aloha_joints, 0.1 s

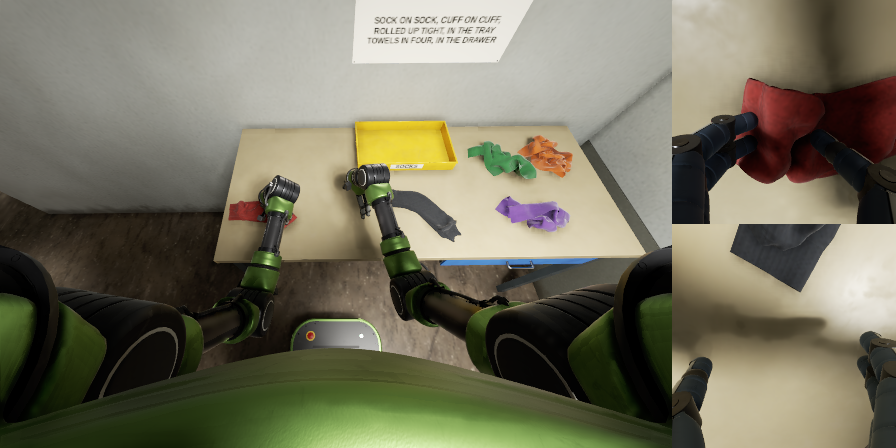R joints -14 14 86 13 -62 161, 604 -73 877, 0 0 -100, -86 -51 0, 126, tips 0 -75 145, 12 74 147, -12 74 147. L joints -9 8 90 -39 -84 -109, 547 222 851, 1 2 -100, 46 89 2, 46, tips 0 32 145, 12 -31 146, -12 -31 146. Torso joints 688. Base. Head 0 63. Camera 97 0 1674, 45 0 -89, 0 -100 0
[-0.154, 0.142, 1.567, -0.681, -1.464, -1.905, 0.37, 0.000, 0.032, 0.145, 0.012, -0.031, 0.146, -0.012, -0.031, 0.146, -0.238, 0.252, 1.502, 0.219, -1.085, 2.805, 1.00, 0.000, -0.075, 0.145, 0.012, 0.074, 0.147, -0.012, 0.074, 0.147, 0.688, 0.000, 0.000, 0.000, 0.000, 1.100]

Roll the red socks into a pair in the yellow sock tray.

[-0.150, 0.142, 1.564, -0.694, -1.454, -1.904, 0.36, 0.000, 0.033, 0.145, 0.012, -0.031, 0.146, -0.012, -0.030, 0.146, -0.238, 0.252, 1.502, 0.219, -1.085, 2.805, 1.00, 0.000, -0.075, 0.146, 0.012, 0.074, 0.147, -0.012, 0.074, 0.146, 0.688, 0.000, 0.000, 0.000, 0.001, 1.099]
